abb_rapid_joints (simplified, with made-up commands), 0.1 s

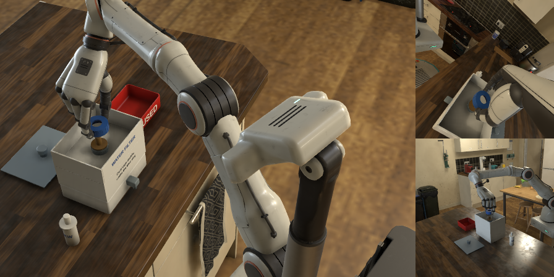R joints 15 37 56 -15 131 -165, 642 -42 220, 0 0 -100, -26 97 0, 30, tips 22 31 176, 22 102 178, 9 64 89, -15 61 80, -31 60 72. Torso joints 528. Base. Camera -265 636 1279, 44 -55 -71, -78 -63 0
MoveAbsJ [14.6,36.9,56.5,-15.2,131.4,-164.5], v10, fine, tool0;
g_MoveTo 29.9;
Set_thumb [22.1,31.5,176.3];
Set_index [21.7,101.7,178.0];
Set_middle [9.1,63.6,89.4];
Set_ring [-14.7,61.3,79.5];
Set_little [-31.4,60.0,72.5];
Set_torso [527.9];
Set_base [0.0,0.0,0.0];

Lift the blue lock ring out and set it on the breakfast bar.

MoveAbsJ [17.2,35.2,55.7,-14.6,132.1,-159.8], v200, fine, tool0;
g_MoveTo 14.7;
Set_thumb [23.8,50.5,172.2];
Set_index [23.4,82.1,173.7];
Set_middle [9.2,63.2,89.6];
Set_ring [-14.6,61.1,79.5];
Set_little [-30.7,59.9,72.5];
